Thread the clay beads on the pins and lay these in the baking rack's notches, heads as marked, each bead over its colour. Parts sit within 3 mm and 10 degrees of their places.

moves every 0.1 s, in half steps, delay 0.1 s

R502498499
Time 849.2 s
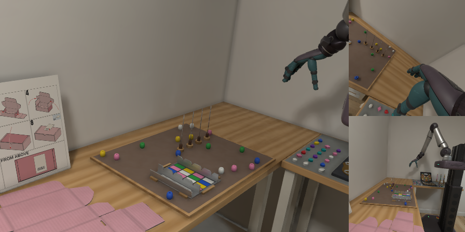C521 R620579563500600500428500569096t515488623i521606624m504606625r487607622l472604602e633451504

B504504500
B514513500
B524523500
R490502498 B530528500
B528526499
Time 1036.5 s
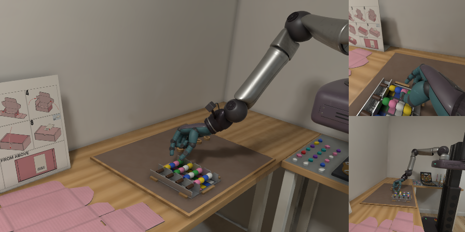C521 R513635512462582457424500565014t515526624i515567626m506543570r490540563l479539559e604528547

Rm500500502r500500502
Rm500500502r500500502
Rm500500502
R502496499t500494500i500506500m500501502
R502482499t500484500i500516500
R505464498
R515430493
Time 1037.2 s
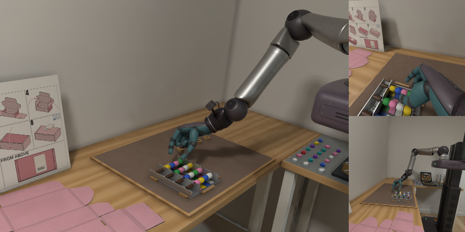C521 R513634512462582457424500565028t515517624i515577626m506543574r490540566l479539560e604527547

R529400487
R551386477
R568390470
R569416469
R557444475
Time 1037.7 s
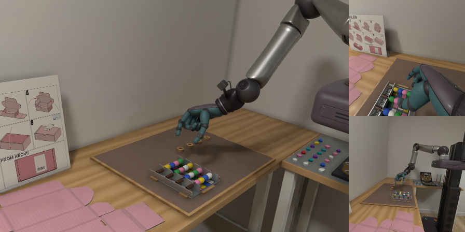C521 R521615509462582457425499566038t515510624i515583626m506544574r490540566l479539560e608509546

R537470484
R520486491
R509494496
hold
hold
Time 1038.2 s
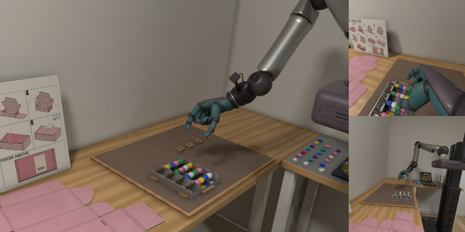C521 R527610506462582457424500565038t515510624i515583626m506544574r490540566l479539560e613502545

hold
hold
hold
hold
hold
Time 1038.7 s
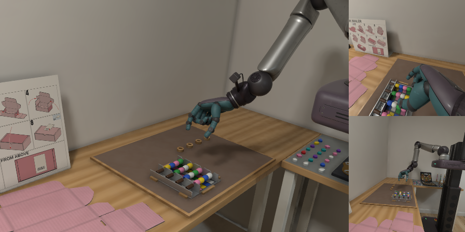C521 R527610506462582457424500565038t515510624i515583626m506544574r490540566l479539560e614502545

hold
hold
hold
hold
hold
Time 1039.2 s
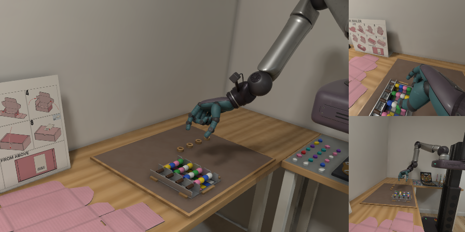C521 R527610506462582457424500565038t515510624i515583626m506544574r490540566l479539560e614502545

done
